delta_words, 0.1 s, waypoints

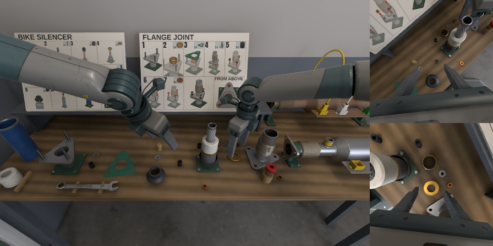R 206 540 492, 0 100 0, 69 0 72, 80. L -72 428 426, 25 91 33, 81 -1 -59, 80. Base. Head 0 40. Camera 595, 0 64 77, 100 0 0

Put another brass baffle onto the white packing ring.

R left 1 down 11 tipaway 0 L left 45 up 6 near 8 ccw 3 B500501500
